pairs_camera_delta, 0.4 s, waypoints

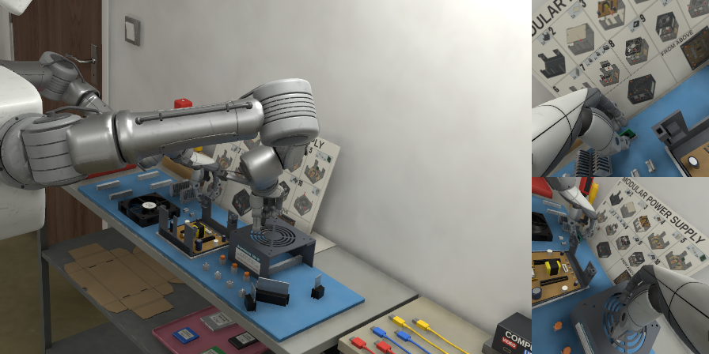R -12 118 1736, -9 91 41, 32 -36 88, 9, tips 17 33 123, 18 69 123, 7 47 80, -11 43 71. L -166 53 1992, -2 89 45, -76 28 -58, 17, tips 16 -34 135, 25 -67 136, 7 -67 135, -11 -43 71. Base. Camera 922, 9 -91 -41

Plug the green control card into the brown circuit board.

R: position x=+0 y=+0 z=-1 rotation rx=-0.1 ry=+0.6 rz=+0.2 grip=-1 thumb thumb_x=+0 thumb_y=+0 thumb_z=+0 index index_x=+0 index_y=-1 index_z=+1 middle middle_x=+0 middle_y=+0 middle_z=-1 ring ring_x=+0 ring_y=+0 ring_z=+0 | L: position x=+0 y=+1 z=+1 rotation rx=+0.0 ry=+0.1 rz=-0.1 grip=-3 thumb thumb_x=+0 thumb_y=-3 thumb_z=+0 index index_x=+0 index_y=+3 index_z=+0 middle middle_x=+0 middle_y=+1 middle_z=+1 ring ring_x=+0 ring_y=+1 ring_z=+1 | base forward=+0 left=+0 turn_left=+0.0
